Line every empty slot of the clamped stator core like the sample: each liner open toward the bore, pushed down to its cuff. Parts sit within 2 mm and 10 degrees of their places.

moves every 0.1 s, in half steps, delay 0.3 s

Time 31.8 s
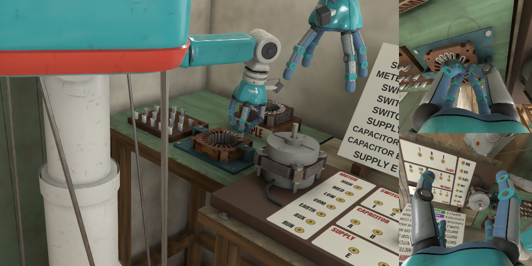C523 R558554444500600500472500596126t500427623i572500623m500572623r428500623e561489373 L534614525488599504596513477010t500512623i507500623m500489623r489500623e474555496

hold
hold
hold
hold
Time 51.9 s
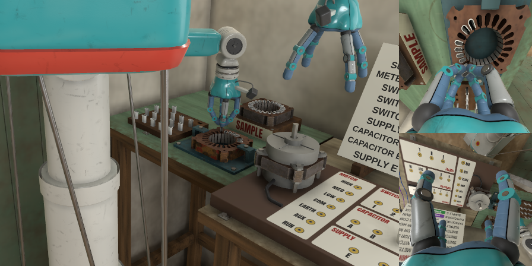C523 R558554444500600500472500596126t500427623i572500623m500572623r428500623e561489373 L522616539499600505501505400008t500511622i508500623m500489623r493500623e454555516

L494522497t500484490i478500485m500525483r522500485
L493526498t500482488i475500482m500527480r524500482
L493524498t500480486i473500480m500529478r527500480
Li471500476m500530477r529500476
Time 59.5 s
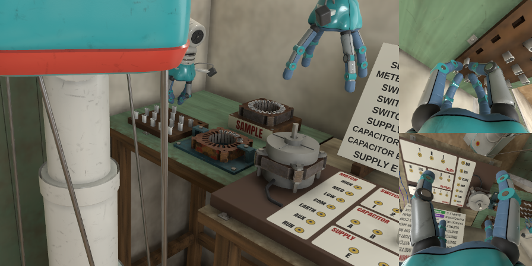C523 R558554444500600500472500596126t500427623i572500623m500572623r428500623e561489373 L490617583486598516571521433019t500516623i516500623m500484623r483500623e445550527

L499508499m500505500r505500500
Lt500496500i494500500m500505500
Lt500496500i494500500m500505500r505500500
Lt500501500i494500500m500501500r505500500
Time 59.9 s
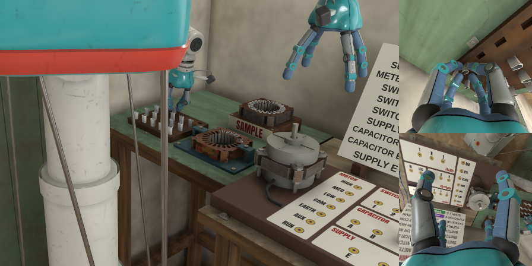C523 R558554444500600500472500596126t500427623i572500623m500572623r428500623e561489373 L489623584486598516571521433016t500515623i514500624m500485623r484500623e447550526

Lt500501500i494500499r505500500
Lt500499499i495500499m500503498r501500499
Lt500494498i495500497m500508497r505500497
Li495500496r506500496
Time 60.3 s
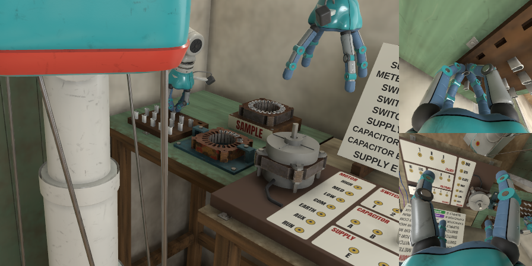C523 R558554444500600500472500596126t500427623i572500623m500572623r428500623e561489373 L489623584486598516571521433011t500512624i509500624m500488624r489500624e447550526

L500494500t500495498i495500496
L500486500
L499470501
L499456499i495500498r505500498
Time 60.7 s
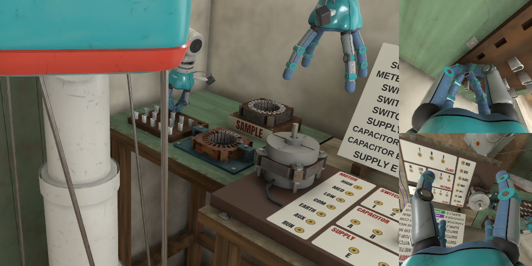C523 R558554444500600500472500596126t500427623i572500623m500572623r428500623e561489373 L489623584486598516571521433010t500512623i507500623m500489624r489500623e447550526

L505450493
L511452482499498499500
L532470455499494499500
L554488423499490499500
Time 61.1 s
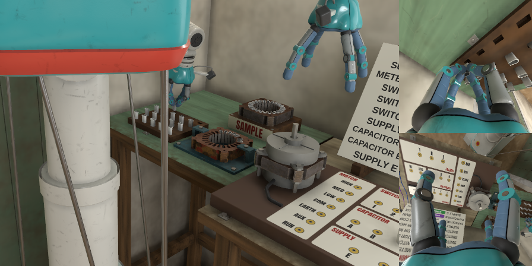C523 R558554444500600500472500596126t500427623i572500623m500572623r428500623e561489373 L489618584486598516571521432010t500512623i507500623m500489624r490500623e445550526

L572496398497488497500
L581498388497486497500e541520447
L585498382497486497500e548516446
L583496381497486497500e552512441
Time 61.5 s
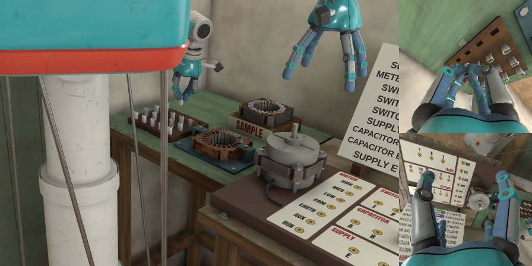C523 R558554444500600500472500596126t500427623i572500623m500572623r428500623e561489373 L496612574486598515574520435010t500512623i507500623m500489624r490500623e446553522

L583498381497484497500e557508437
L582498385497486497500i496500498m500507496e559504440
L574496394496488498500e556498446
L562498411497490497500e547494454
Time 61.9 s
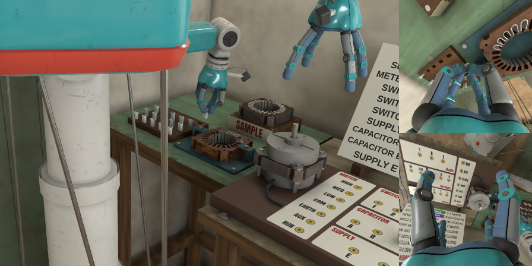C523 R558554444500600500472500596126t500427623i572500623m500572623r428500623e561489373 L514612549487599511580517443010t500512623i507500623m500489624r490500623e456557510

L541502441499492499500
L518506470499496499500
L505508490
L500510497
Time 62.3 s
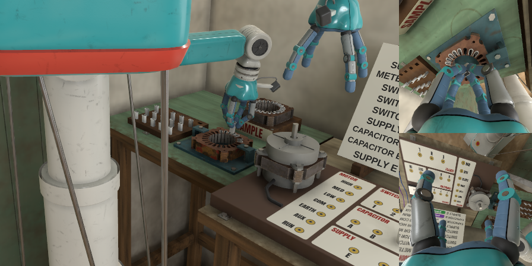C523 R558554444500600500472500596126t500427623i572500623m500572623r428500623e561489373 L531612526488599508586514451010t500512623i507500623m500489623r490500623e468556498

hold
hold
hold
hold
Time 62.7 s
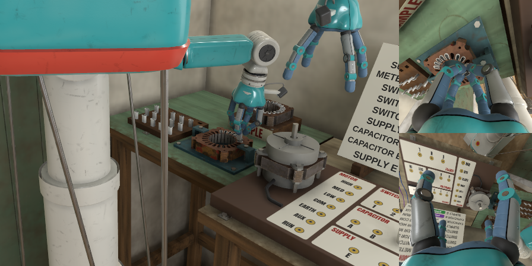C523 R558554444500600500472500596126t500427623i572500623m500572623r428500623e561489373 L533614522489599507587514453010t500512623i507500623m500489623r490500623e471556496

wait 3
L496502501492492494500t500491496i491500495m500512494r509500495
L493508504486484488500t500486492i484500490m500519488r517500490
L493510501489488491500t500483490i479500486m500524484r522500486
L496510498
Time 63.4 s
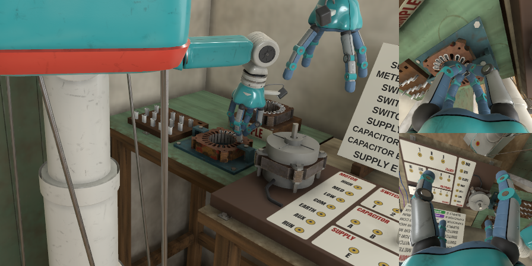C523 R558554444500600500472500596126t500427623i572500623m500572623r428500623e561489373 L533614522489599507587513452010t500512623i507500623m500489623r490500623e471556496

L497512500
L494520500t500483489i479500485m500525483r522500485
L493528498t500481487i477500482m500527480r524500483
L492532497t500480486i473500477m500529478r527500479
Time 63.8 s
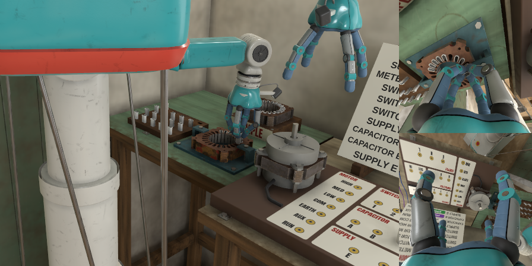C523 R558554444500600500472500596126t500427623i572500623m500572623r428500623e561489373 L533616523494600499591505458008t500511623i506500622m500490623r491500623e469557495

L492528494t500479486i472500477m500530477r528500478
hold
hold
hold
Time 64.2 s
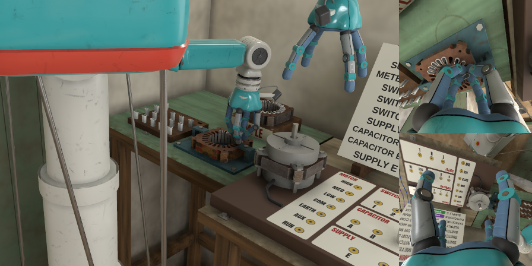C523 R557554444500600500472500596126t500427623i572500623m500572623r428500623e561489373 L533618523495600500591505458007t500511622i505500622m500490622r491500622e469556496

hold
hold
L490522495
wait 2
L494510497t500477484i470500474m500532474r530500476
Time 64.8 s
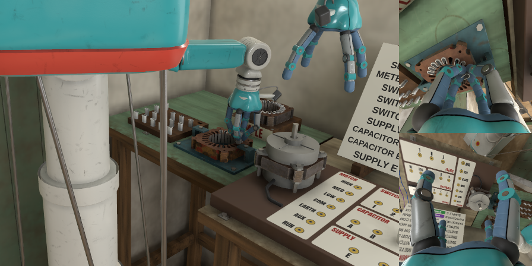C523 R557554444500600500472500596126t500427623i572500623m500572623r428500623e561489373 L533618523495600500591505458007t500511622i505500622m500490622r491500621e469556496

L497500500r531500476
L497498500m500533473r531500475
hold
L499496499
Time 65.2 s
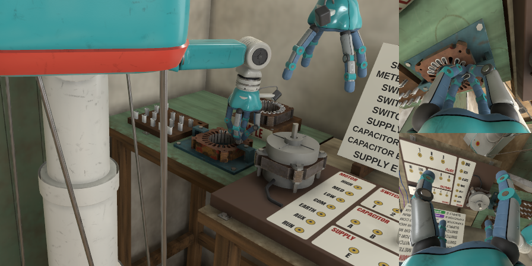C523 R557554444500600500472500596126t500427623i572500623m500572623r428500623e561489373 L533618523495600500591505458007t500511622i505500622m500490622r491500621e469556496

L499494499501500499500
L497494497507500496500
L496492496513502494500
L494492497516502491500
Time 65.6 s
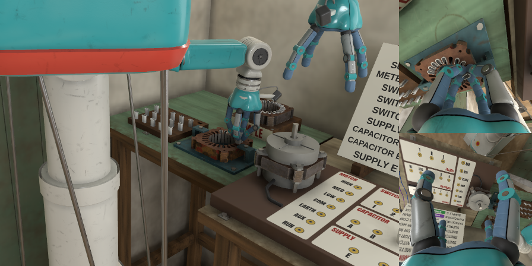C523 R558554444500600500472500596126t500427623i572500623m500572623r428500623e561489373 L533618523494600499591505458007t500511622i505500622m500491622r491500622e469556496

L494494497515502492500
L497496497509500495500
hold
hold
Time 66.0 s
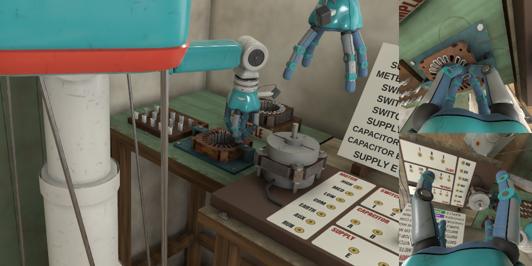C523 R558554444500600500472500596126t500427623i572500623m500572623r428500623e561489373 L532617523500600510591504458007t500511622i505500622m500491622r491500622e464558492

hold
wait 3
L500498500496500501500
L500500500493498501500
L499502501
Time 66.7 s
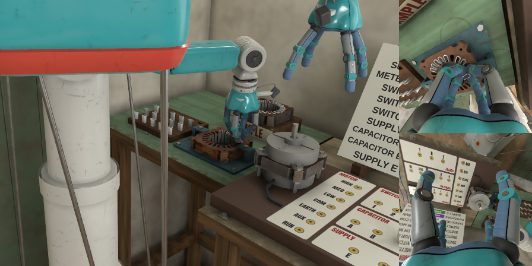C523 R558554444500600500472500596126t500427623i572500623m500572623r428500623e561489373 L532617523501599511591504458007t500511622i505500622m500491622r491500622e464559492

L499504501
L497508500
L496510498
L496514498
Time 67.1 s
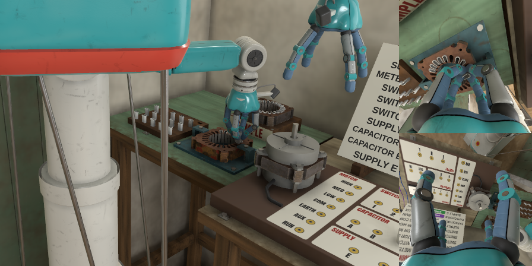C523 R558554444500600500472500596126t500427623i572500623m500572623r428500623e561489373 L532617523500600508591503459007t500511622i505500622m500491622r491500622e465558492

L493518498
hold
hold
hold
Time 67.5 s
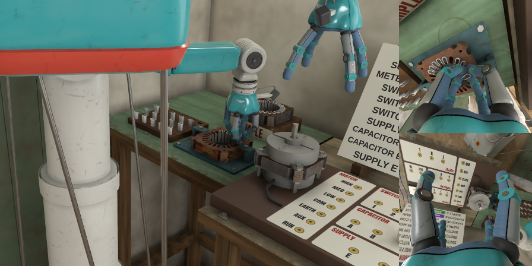C523 R558554444500600500472500596126t500427623i572500623m500572623r428500623e561489373 L533619523501600508591503459007t500511622i505500621m500491622r491500622e465558493

hold
hold
hold
Lm499532474r532500474
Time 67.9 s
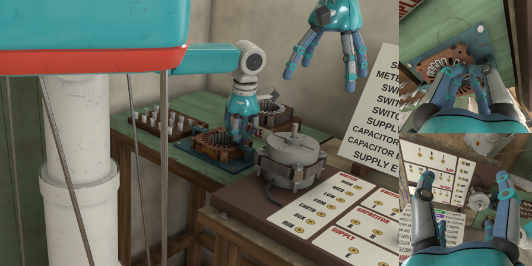C523 R558554444500600500472500596126t500427623i572500623m500572623r428500623e561489373 L533620523501600508591503459007t500511622i505500621m500491622r491500622e465558493

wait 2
L496504498t500487493i483500489m500518489r518500489
L497498500t500499500i499500500m500501500r501500500
L497496500t500502500i501500500m500499500r499500500
L499494499t500503500i502500500m500498500r498500500
L499480499497504500500i503500499m500498499r498500499
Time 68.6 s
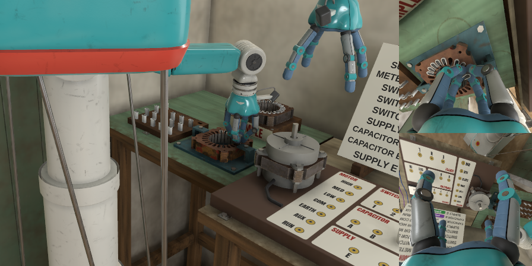C523 R558554444500600500472500596126t500427623i572500623m500572623r428500623e561489373 L533620523501600508591503459007t500511622i505500622m500491622r491500622e465558493

L500464497494508500500i502500499m500498499e497500511
L500462497492510500500t500500499
L500472497490514501500t500496500i502500501m500504500r502500501
L500484500493532501500i503500502m500503501
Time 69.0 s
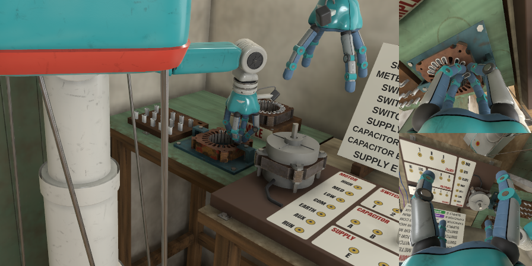C523 R558554444500600500472500596126t500427623i572500623m500572623r428500623e561489373 L533618523500600507591503458013t500514623i508500622m500488623r488500622e465558493

L500492500499552501500t500496501
L497498500500570500500t500495500m500505500r504500500
L497500500500582500500t500495500i501500500m500505500r505500500
L497502500500578500500t500495500m500505500
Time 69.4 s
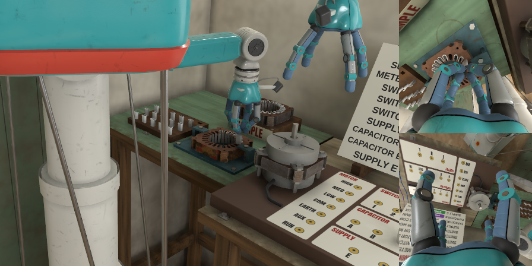C523 R558554444500600500472500596126t500427623i572500623m500572623r428500623e561489373 L533612522500600501584501445010t500512623i510500622m500489623r488500623e465558496

L499504501499562501500t500495500m500506500r505500500
L499504501499534501500r506500499
L500504500t500493496i490500496m500511494r511500494
L497508497t500495496i492500497m500508495r509500495
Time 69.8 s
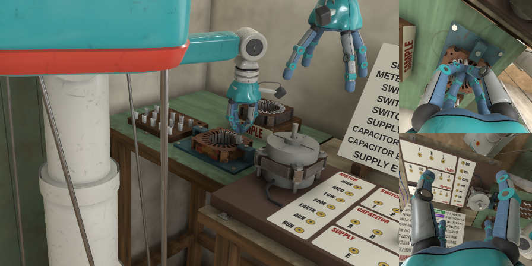C523 R558554444500600500472500596126t500427623i572500623m500572623r428500623e561489373 L533613522500600502542501409001t500507624i512500623m500492624r491500624e463557503

L496510498501500499500t500495497
L496514498i495500498m500507496r508500496
L494520500
L496526498499500501500
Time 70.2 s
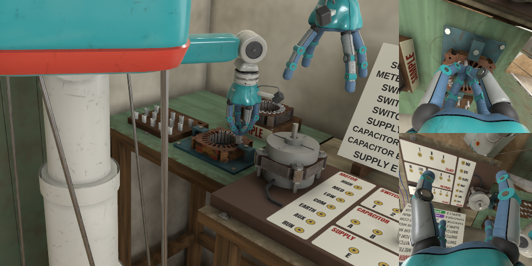C523 R558554444500600500472500596126t500427623i572500623m500572623r428500623e561489373 L533614522500600501528501404000t500506623i509500622m500495624r492500624e462557505

L496526498t500492496i491500496m500511494r512500494
L496528498t500491495i489500495m500513493r513500493
L496528498t500490494i488500494m500514492r515500492
L496528498t500489494i487500493m500515491r516500491e498500504
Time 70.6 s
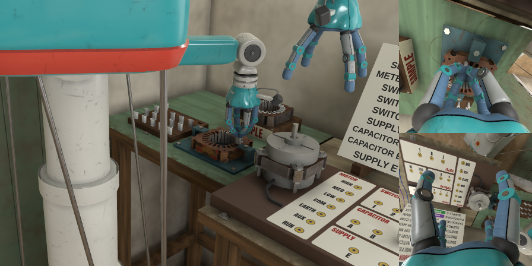C523 R557554444500600500472500596126t500427623i572500623m500572623r428500623e561489373 L533616522500600502527502404000t500506624i509500623m500495623r492500624e462557504

L493528498t500488493i486500492m500516490r517500490
L494526500i485500491m500517489r518500489
L494522500t500487492i484500491m500518489r519500489
Lt500486491i483500489m500519487r520500487
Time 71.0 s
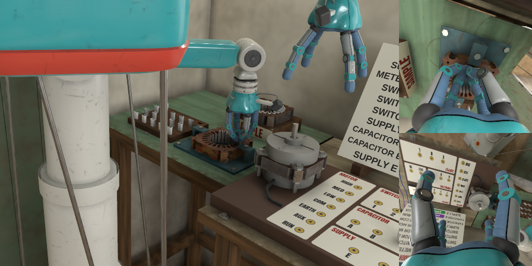C523 R557554444500600500472500596126t500427623i572500623m500572623r428500623e561489373 L533619522500600502527502404000t500505623i508500622m500495623r493500623e463557505

Lt500485491i482500489m500521487r521500487
Lt500484490i481500488m500522486r522500486
Lt500483489i480500486m500523484r523500484
Li479500485m500524483r524500483
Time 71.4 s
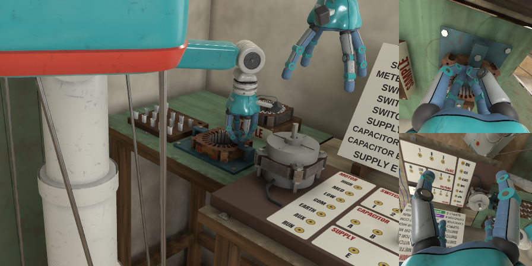C523 R557554444500600500472500596126t500427623i572500623m500572623r428500623e561489373 L533620522500600502527502404000t500505624i507500622m500496623r493500623e463557505

L494510500t500482488i478500485m500525482r525500483
L494494500i478500484r525500482
L491474502t500488492i485500490m500517488r518500488
L488460511500496500500t500501497i498500497m500501496r503500496
L473468530499492499500t500510500i508500501m500490500r492500500
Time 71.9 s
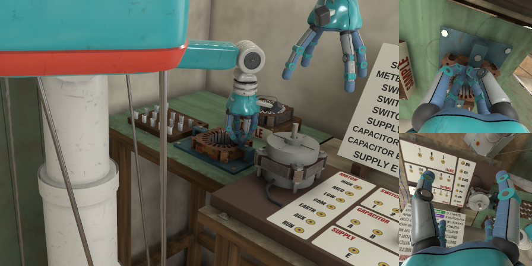C523 R557554444500600500472500596126t500427623i572500623m500572623r428500623e561489373 L533620522500600502527502404000t500505624i507500622m500496623r493500623e463557505

L456486556499486499500t500511500i509500501m500489500r491500500
L438496586500482500500
L425498604500478500500i504500501
L416498612501474499500
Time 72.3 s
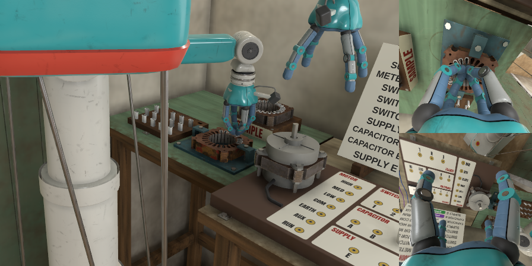C523 R558554444500600500472500596126t500427623i572500623m500572623r428500623e561489373 L530615525500600501530501405001t500507622i509500622m500493622r491500622e460557506

L414498614501474499500
L416498612501476499500e455482546
L416498612500474500500
L414500614500474500500
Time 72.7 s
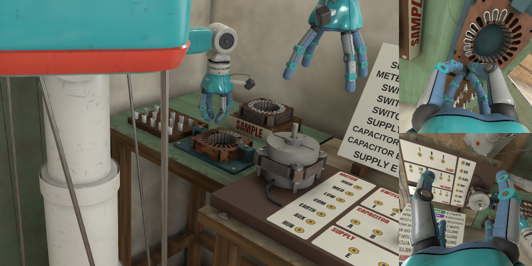C523 R558554444500600500472500596126t500427623i572500623m500572623r428500623e561489373 L515614546500600501545501411018t500516623i516500623m500484623r484500623e450557513

L417500611500476500500
L423504600501478499500
L438508584501482499500
L459506553500488500500
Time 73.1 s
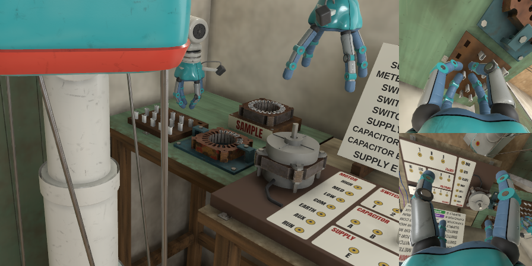C523 R558554444500600500472500596126t500427623i572500623m500572623r428500623e561489373 L494615574500600501563501422019t500516623i516500623m500484623r484500623e441551526

L479502527500494500500
hold
hold
L499498499
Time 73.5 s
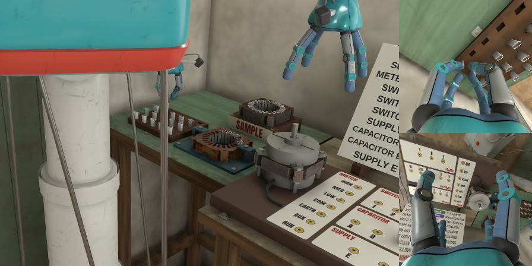C523 R558554444500600500472500596126t500427623i572500623m500572623r428500623e561489373 L483616589501600501571500430019t500516623i516500623m500484623r484500623e441547532

hold
hold
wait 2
L500516500502498496500
L501532501503496494500
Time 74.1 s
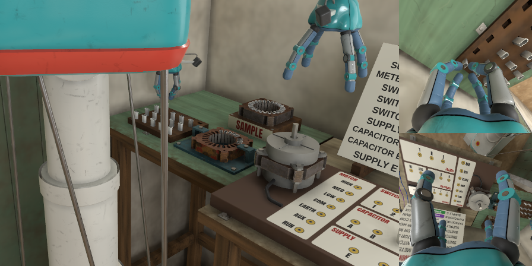C523 R558554444500600500472500596126t500427623i572500623m500572623r428500623e561489373 L482617590501600501572500430019t500516623i516500623m500484623r484500623e441547532

L501530501
L500518500t500496500i496500500m500504500r504500500
L500508500t500495500i495500500m500505500r505500500
Lt500495500i495500500r505500500
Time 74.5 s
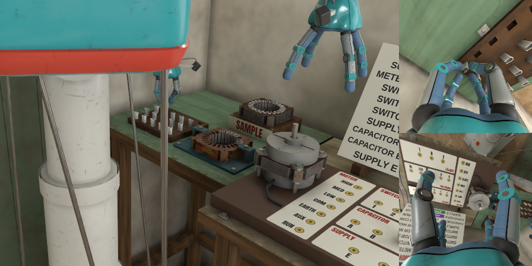C523 R558554444500600500472500596126t500427623i572500623m500572623r428500623e561489373 L483621590503600502573499432019t500516623i516500623m500484623r484500623e442547531

Lt500495500i495500500m500505500r505500500
L497496500t500500499i495500500m500501500r506500500
Li495500500r501500500
Lt500501499i494500500m500500499r500500499
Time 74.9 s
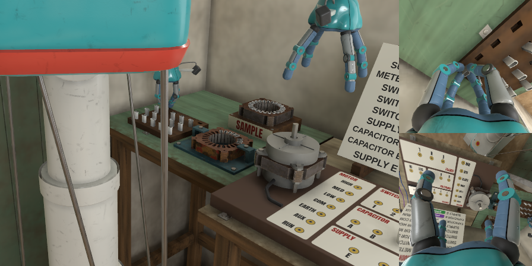C523 R558554444500600500472500596126t500427623i572500623m500572623r428500623e561489373 L483623590503600503573499431012t500512624i511500623m500487624r488500624e443547531

Li496500500
Lt500496499i495500497m500508497r508500497
Li495500496m500508497r509500497
hold
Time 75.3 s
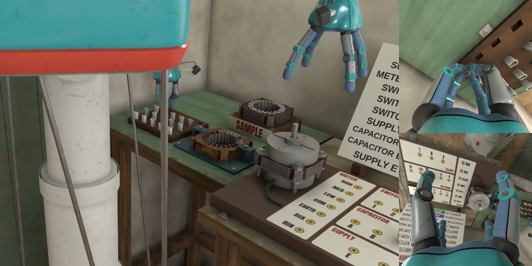C523 R558554444500600500472500596126t500427623i572500623m500572623r428500623e561489373 L483623590503600503573500431013t500513623i508500624m500487624r488500624e443547531

L500494500
L500488500
L500472500t500497498
L499458499
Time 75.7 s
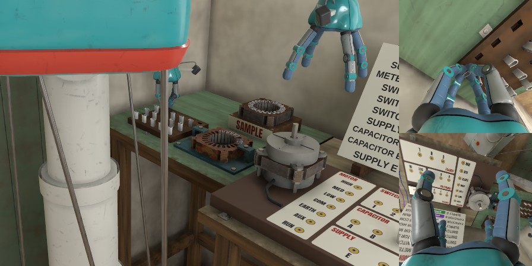C523 R558554444500600500472500596126t500427623i572500623m500572623r428500623e561489373 L483623590503600503573500431010t500512623i507500623m500489623r490500624e443547531

L500452494500506500500
L503456489500514500500
L511472474500534500500i497500498r508500496
L519488456501556501500
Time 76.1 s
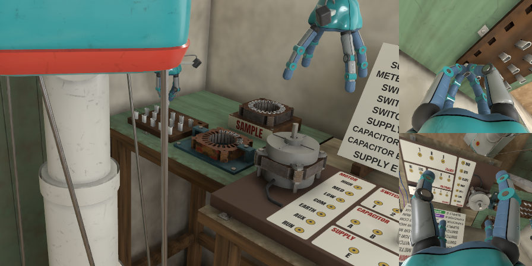C523 R558554444500600500472500596126t500427623i572500623m500572623r428500623e561489373 L483617590503600503572500431010t500512623i507500623m500489623r490500624e441547531

L527496440501574501500
L531498433501586501500
L533498429503590503500e477498499
L533498429503590503500
